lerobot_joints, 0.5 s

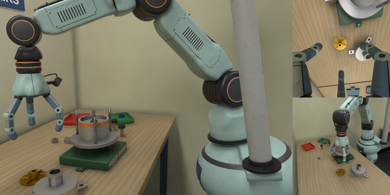R joints -33 29 74 -6 67 -104, 472 308 150, 0 0 -100, -76 66 0, 107, tips 0 -62 147, 53 30 147, -53 30 147. Torso joints 165. Base. Camera 26 799 356, 25 -95 -20, -97 -26 0
{"j1.pos": -33.3, "j2.pos": 29.1, "j3.pos": 74.2, "j4.pos": -6.4, "j5.pos": 67.4, "j6.pos": -103.8, "grip.pos": 75, "thumb_x.pos": 0.0, "thumb_y.pos": -61.8, "thumb_z.pos": 146.6, "index_x.pos": 53.0, "index_y.pos": 30.3, "index_z.pos": 147.0, "middle_x.pos": -52.9, "middle_y.pos": 30.3, "middle_z.pos": 146.8, "t1.pos": 164.9, "forward.pos": 0.0, "left.pos": 0.0, "turn_left.pos": 0.0}

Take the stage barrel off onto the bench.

{"j1.pos": -31.7, "j2.pos": 20.6, "j3.pos": 80.8, "j4.pos": -6.3, "j5.pos": 69.5, "j6.pos": -101.1, "grip.pos": 77, "thumb_x.pos": 0.0, "thumb_y.pos": -62.8, "thumb_z.pos": 146.5, "index_x.pos": 54.7, "index_y.pos": 31.1, "index_z.pos": 146.7, "middle_x.pos": -54.6, "middle_y.pos": 31.2, "middle_z.pos": 146.5, "t1.pos": 164.9, "forward.pos": -0.2, "left.pos": 0.2, "turn_left.pos": 0.0}
